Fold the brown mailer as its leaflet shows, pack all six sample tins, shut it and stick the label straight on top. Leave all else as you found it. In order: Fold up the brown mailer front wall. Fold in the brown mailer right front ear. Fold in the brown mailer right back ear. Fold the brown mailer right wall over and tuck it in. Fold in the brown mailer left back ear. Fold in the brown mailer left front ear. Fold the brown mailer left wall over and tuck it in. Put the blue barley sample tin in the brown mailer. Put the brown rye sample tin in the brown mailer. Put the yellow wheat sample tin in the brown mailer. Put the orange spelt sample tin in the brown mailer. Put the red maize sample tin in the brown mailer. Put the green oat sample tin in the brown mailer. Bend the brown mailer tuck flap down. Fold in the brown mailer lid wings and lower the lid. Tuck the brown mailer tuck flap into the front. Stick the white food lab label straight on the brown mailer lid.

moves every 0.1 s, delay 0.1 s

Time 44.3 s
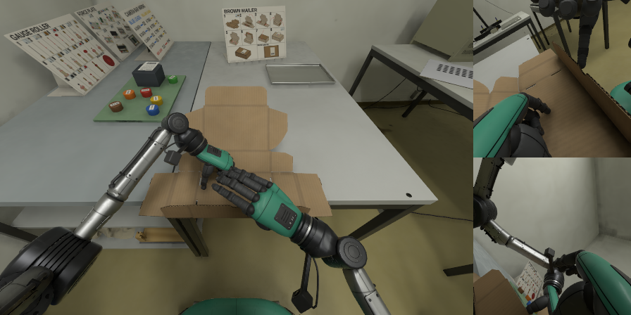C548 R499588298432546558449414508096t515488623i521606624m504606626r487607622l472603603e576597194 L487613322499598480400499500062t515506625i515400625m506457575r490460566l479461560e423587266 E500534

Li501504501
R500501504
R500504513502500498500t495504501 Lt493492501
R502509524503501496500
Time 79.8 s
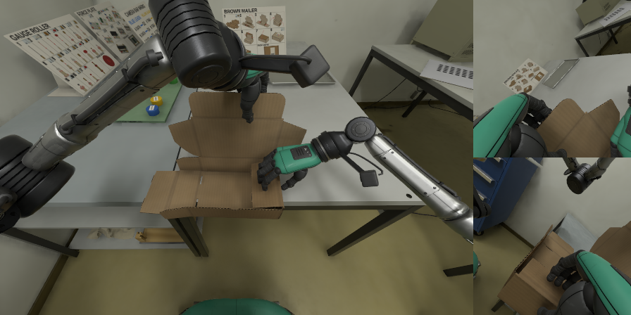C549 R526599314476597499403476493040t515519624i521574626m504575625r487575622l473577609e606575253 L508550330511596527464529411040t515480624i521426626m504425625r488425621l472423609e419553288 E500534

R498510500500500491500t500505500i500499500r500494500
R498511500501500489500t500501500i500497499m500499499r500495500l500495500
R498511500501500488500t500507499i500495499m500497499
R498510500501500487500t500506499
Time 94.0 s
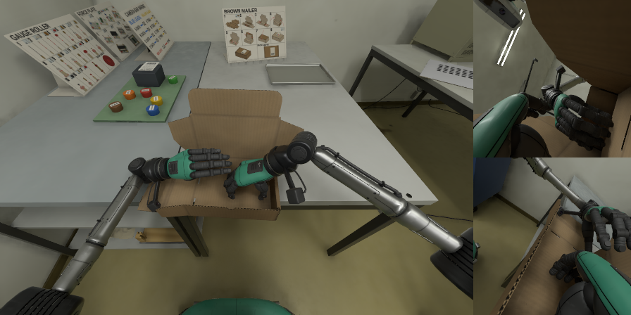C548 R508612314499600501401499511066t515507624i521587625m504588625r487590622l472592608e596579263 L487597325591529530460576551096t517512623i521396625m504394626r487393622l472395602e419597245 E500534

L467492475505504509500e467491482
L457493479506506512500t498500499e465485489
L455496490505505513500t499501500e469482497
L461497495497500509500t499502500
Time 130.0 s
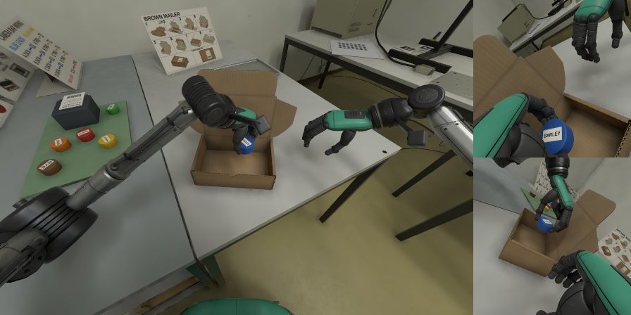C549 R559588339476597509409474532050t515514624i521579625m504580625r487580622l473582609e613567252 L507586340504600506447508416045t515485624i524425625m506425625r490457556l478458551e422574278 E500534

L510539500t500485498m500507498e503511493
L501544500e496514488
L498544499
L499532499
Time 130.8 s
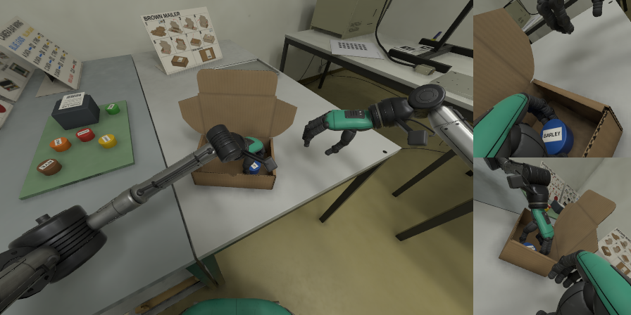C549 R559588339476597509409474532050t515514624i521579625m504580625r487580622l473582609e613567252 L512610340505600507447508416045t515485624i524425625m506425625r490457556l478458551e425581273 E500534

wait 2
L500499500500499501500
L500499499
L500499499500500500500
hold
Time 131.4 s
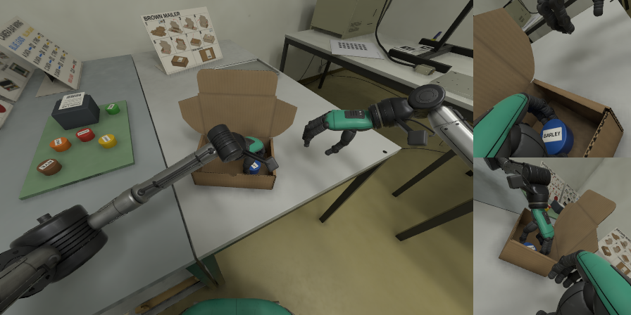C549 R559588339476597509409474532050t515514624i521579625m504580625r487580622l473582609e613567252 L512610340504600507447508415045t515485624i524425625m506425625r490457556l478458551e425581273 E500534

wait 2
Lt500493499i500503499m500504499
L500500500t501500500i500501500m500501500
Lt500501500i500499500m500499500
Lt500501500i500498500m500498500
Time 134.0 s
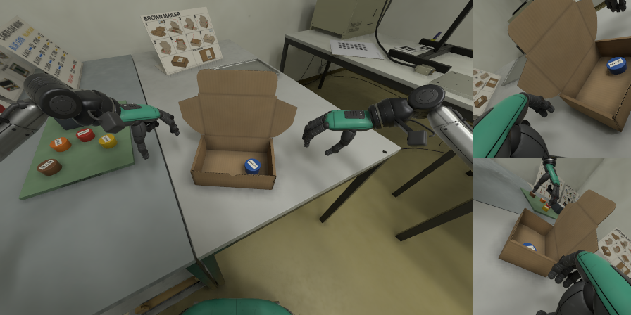C549 R559588339476597509409474532050t515514624i521579625m504580625r487580622l473582609e613567252 L445582337505600507446508416088t515505625i524402625m506402626r490460566l479461560e382562248 E500534

L444500501
L444501501
L445501501
L445501500e492478485
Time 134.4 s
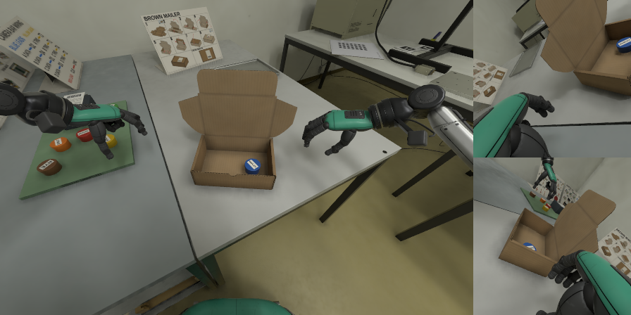C549 R559588339476597509409474532050t515514624i521579625m504580625r487580622l473582609e613567252 L421582337505600507446508417088t515505625i524402625m506402626r490460566l479461560e376552237 E500534

L445501500e494481489
L445501501e496487492
L445502501
L445501501
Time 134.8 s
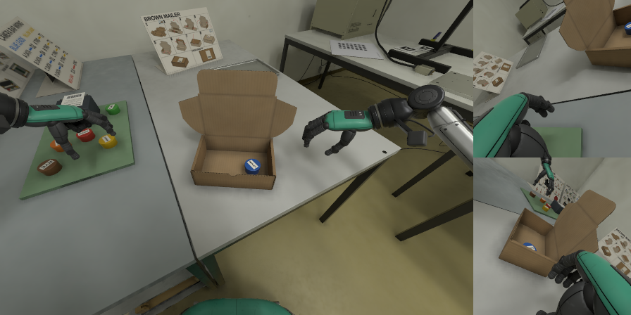C549 R559588339476597509409474532050t515514624i521579625m504580625r487580622l473582609e613567252 L398582337505600507445508417088t515505625i524402625m506402626r490460566l479461560e373545232 E500534

L445501500500501501500
L445501500
L445501500
L445501501
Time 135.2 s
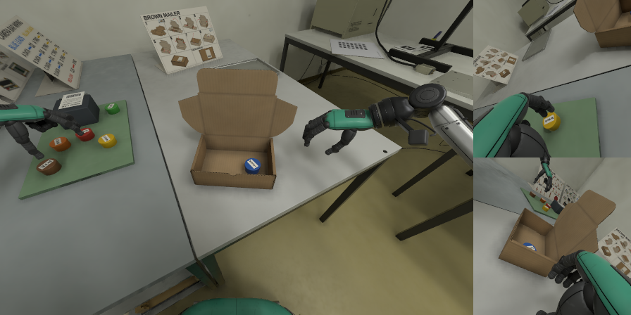C549 R559588339476597509409474532050t515514624i521579625m504580625r487580622l473582609e613567252 L375582337505600507445509417088t515505625i524402625m506402626r490460566l479461560e374548235 E500534

L445502501
L450502501
L470501501
L489500501
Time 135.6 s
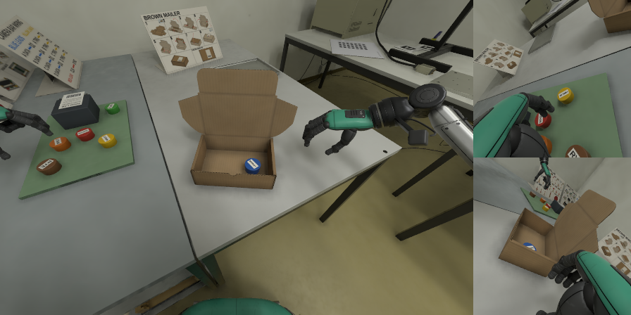C549 R559588339476597509409474532050t515514624i521579625m504580625r487580622l473582609e613567252 L352583337506600507445509417088t515505625i524402626m506402626r490460566l479461560e378550247 E500534

L499499500
L500499499500501501500
hold
L500500500500500500500
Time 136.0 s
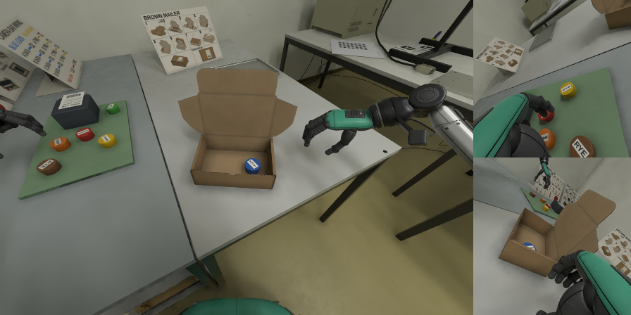C549 R559588339476597509409474532050t515514624i521579625m504580625r487580622l473582609e613567252 L349583337505600507444508417088t515505625i524402626m506402626r490460566l479461560e379549249 E500534

L501503500t500498500i500502500m500502500
L501519498t500492500i500508500m500508500
L501538495t500489500i500511500m500511500
L500546496t500489500i500511500m501511500
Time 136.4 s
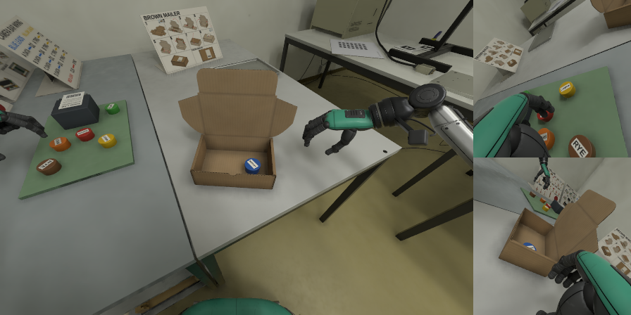C549 R559588339476597509409474532050t515514624i521579625m504580625r487580622l473582609e613567252 L349586337505600507444508417083t515502625i524405626m506404626r490460566l479461560e379551249 E500534

L500544498t500490500i500511500m501512500
L500533500t500490500i500511500m500512500
L500522500t500490500i500510500m500510500
L500512500t500492500i500505500
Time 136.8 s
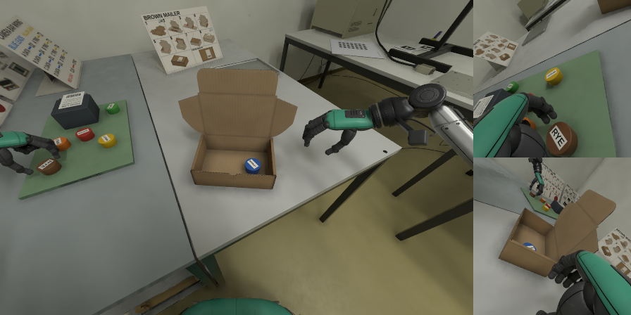C549 R559588339476597509409474532050t515514624i521579625m504580625r487580622l473582609e613567252 L350604336505600507444508417055t515489625i524419626m507419626r490460566l479461560e381557248 E500534

L500506499t500502500i500503500m500500499
Lt501486498i499508499m500508498r500500499l500500499
L500502500t502470492i498517496m499517495r500500497l500500497
Lt504458485i498522494m499522493
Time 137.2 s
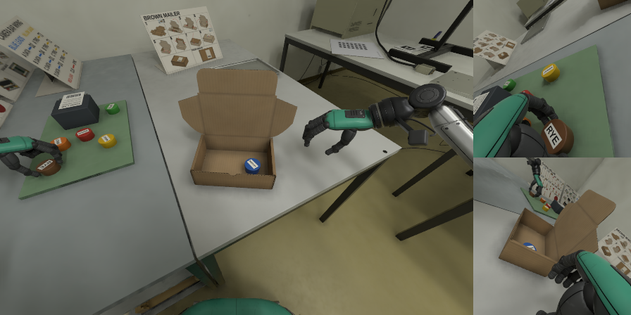C549 R559588339476597509409474532050t515514624i521579625m504580625r487580622l473582609e613567252 L350607336505600507444508417047t515485625i524423626m506423625r490460566l479461559e381558249 E500534

Lt503463488i498519495m499518494r500500497
Lt503466490i498519496m500518495r500500497l501499498
L500496500t502472493i498516497m500515496l501499498
L500477500t501479496i498512498m501512498r500500497l501499498e495489495
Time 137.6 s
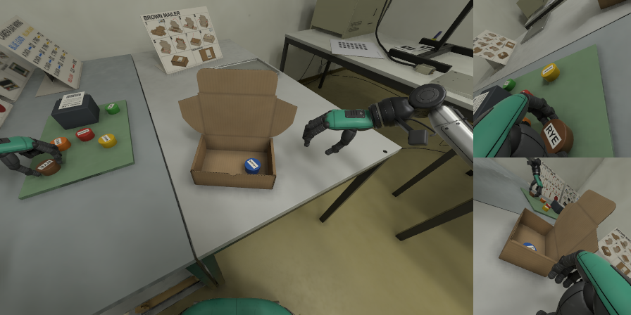C549 R559588339476597509409474532050t515514624i521579625m504580625r487580622l473582609e613567252 L350607336505600507444508417043t515483624i524425625m506425625r490460562l479460556e381558249 E500534

L500455500t501485497i499509498m500509498r500500497l500500498
L502443499t500489499i499507499m500507499l500500498
L508446499t500492499i499506499m500506499r500499497l500500498
L523460500t500493499i499504499m500504499l500499498
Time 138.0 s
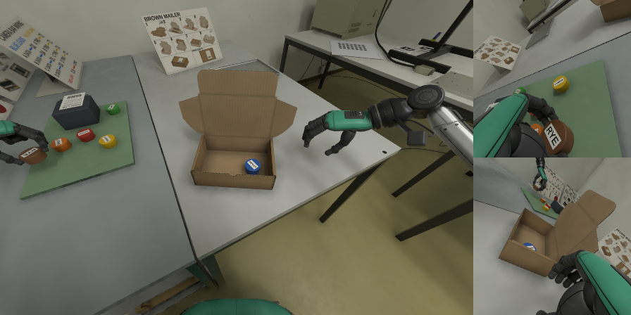C548 R559588339476597509409474532050t515514624i521579625m504580625r487580622l473582609e613567252 L350590336504600507444508417045t515485624i524425625m506425626r490460559l479460553e379553247 E500534

L541477500t501489499i499505500m500505499
L553490500t501484498i499507499m500506498r499498499
L556496500500499499500t501478497i499510499m500509498e491487474
L557499500i499510498m500510497
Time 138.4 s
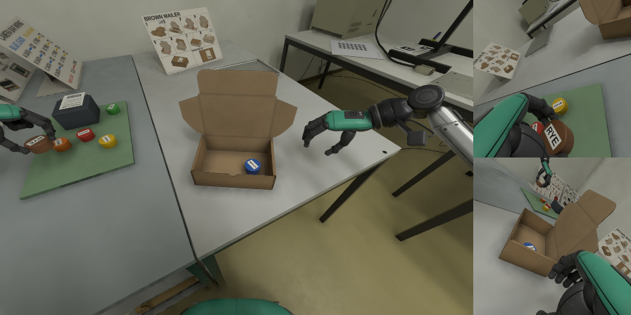C549 R559588339476597509409474532050t515514624i521579625m504580625r487580622l473582609e613567252 L368581336504600507444508417045t515485624i524425626m506425625r490458557l479459552e375549238 E500534

L558500499t501481497m500509497
L558499500t501484498i499509499m500509498r500499499
L557500500t501487498i499507499m500507498l500499499
L556500500t501488498i499506499m500506499
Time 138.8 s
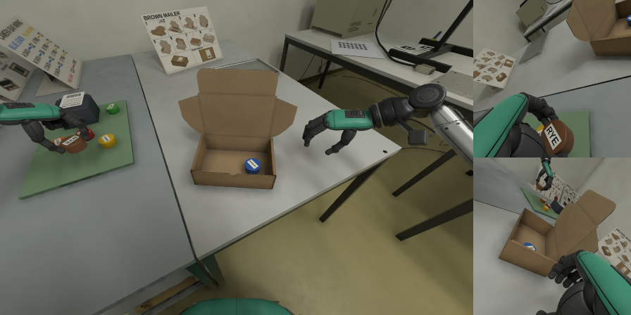C549 R559588339476597509409474532050t515514624i521579625m504580625r487580622l473582609e613567252 L392581336504600506445507417045t515485625i524425626m506425625r490457556l478459552e373543231 E500534

L557499500t501489499
L557499500t501489499i499505499m501505499
L557499500500499499500t501487498i499506499m501506498
L556500500t501485498
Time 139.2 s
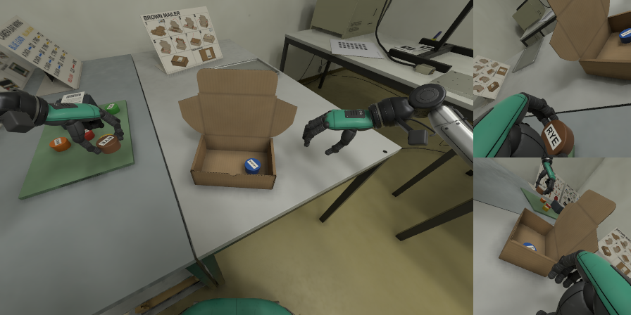C549 R559588339476597509409474532050t515514624i521579625m504580625r487580622l473582609e613567252 L416581336504600507445508417045t515486625i524425626m506425626r490457556l478458551e374547234 E500534

L556500500i499507499m500507498
L557500500t501484498
L557499501m500508498
L557500501
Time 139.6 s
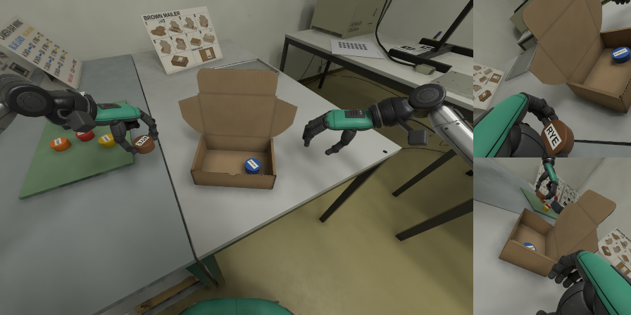C549 R559588339476597509409474532050t515514624i521579625m504580625r487580622l473582609e613567252 L439581336505600506446508416045t515485624i524425626m506425625r490457556l478458551e379557244 E500534

L557501501i499508499
L557501501t501485498
L556501502
L556501502
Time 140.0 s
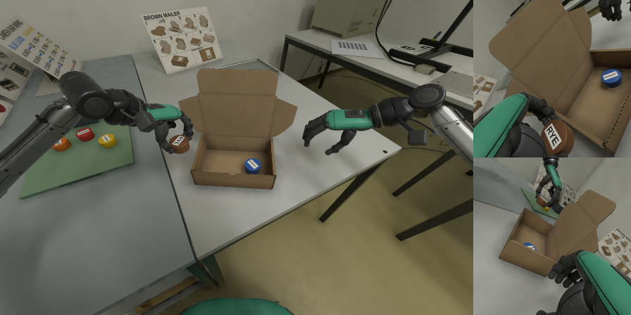C549 R559588339476597509409474532050t515514624i521579625m504580625r487580622l473582609e613567252 L463582337505600506446508416045t515485624i524425626m507425625r490457556l478458551e390567257 E500534

L556502502t502486498i499507498m500507498
L556501502
L557501502i499507499
L557501502t501483498i499508499
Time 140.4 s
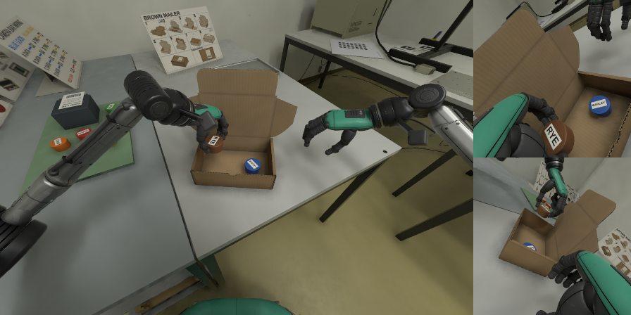C549 R559588339476597509409474532050t515514624i521579625m504580625r487580622l473582609e613567252 L486583338505600506446508416045t515485624i524425625m507425625r490457556l478458551e405572270 E500534

L555504502t501480497i499509499m500509498
L547513502501499500500
L537524502t501482497e526505506
L521535501t501484497m500508498
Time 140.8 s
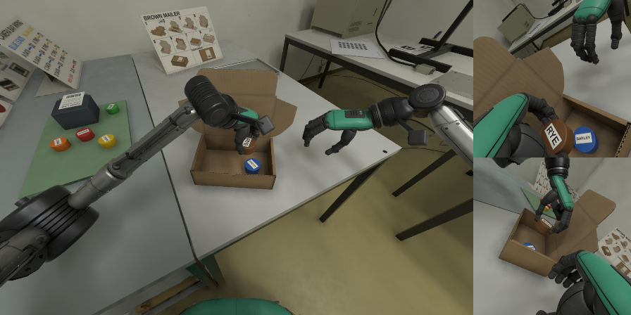C549 R559588339476597509409474532050t515514624i521579625m504580625r487580622l473582609e613567252 L508587339504600507447508416045t515485625i524425626m507425625r490457556l478458551e422574278 E500534

L507541500t501486498i499508499
L500535499t501487498m500507498
L499523499i499507499
L499510500
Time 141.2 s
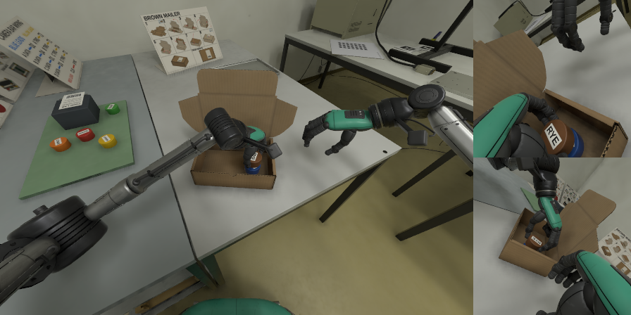C549 R559588339476597509409474532050t515514624i521579625m504580625r487580622l473582609e613567252 L512601340505600507447508416045t515485624i524425626m507425625r490457556l478458551e426578276 E500534

L499504500t501487499m500506499
hold
hold
Lt501490499i499505499m500505499
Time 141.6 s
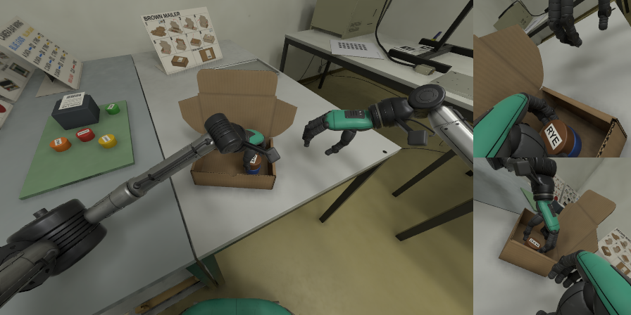C549 R559588339476597509409474532050t515514624i521579625m504580625r487580622l473582609e613567252 L512603340505600507447509416045t515485625i524425626m507425625r490457556l478458551e425579275 E500534

L500501500t500497500i500502500m500502500
Lt500501500i500499500m500499500
Lt500501500
Lt500502500i500498500m500498500
L500497500t500502500i500497500m500497500
L500477500t500505500i500493500m500493500r500501501l500501501
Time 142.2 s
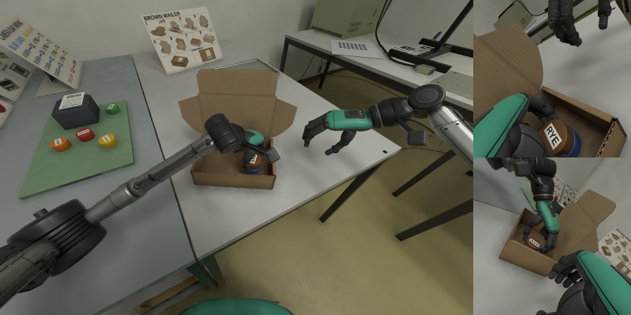C549 R559588339476597509409474532050t515514624i521579625m504580625r487580622l473582609e613567252 L512604340505600507447508416049t515488625i525423626m507423626r490457556l478458551e425579275 E500534

L497457500t500509500i500488500m500489500r500501502l501502504
L485452499t500513500i499485500m500485500r500502506l500501503
L471460498t500514500i499485500m500485500r500501504l501502506
L457476498t500509499r500503504l500501503
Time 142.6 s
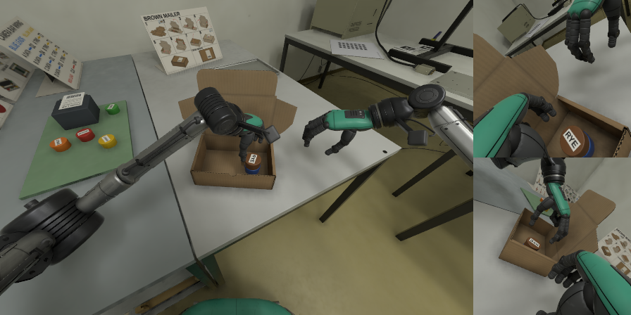C549 R559588339476597509409474532050t515514624i521579625m504580625r487580622l473582609e613567252 L508588340505600507447509416074t515499625i524409626m507410626r490459559l478459554e424575278 E500534

L448489497499501501500r500502504l500500503e460492485
L444497497l500500502e456493479
L444497497
L444498497r500499501
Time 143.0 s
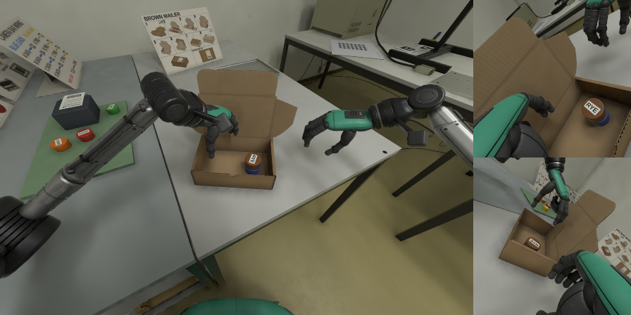C549 R559588339476597509409474532050t515514624i521579625m504580625r487580622l473582609e613567252 L487583338504600507446508416088t515505624i524402626m507402626r490461564l478460558e409572273 E500534

L444497498r500499501l501500501
L444498499r500499501
L444498500r500499501
L444498503l500501501
